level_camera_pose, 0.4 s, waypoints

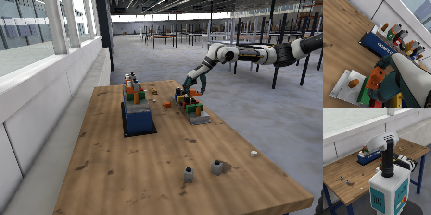R 153 307 946, -5 100 0, -99 -5 -16, 52, tips 15 12 124, 24 79 125, 6 79 125, -10 42 56, -22 42 51. Base. Camera 1327, -1 37 93, 100 4 0
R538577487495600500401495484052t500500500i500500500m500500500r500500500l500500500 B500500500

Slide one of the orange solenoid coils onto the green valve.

R538580493495600499403495477038t502527495i499487498m500486497
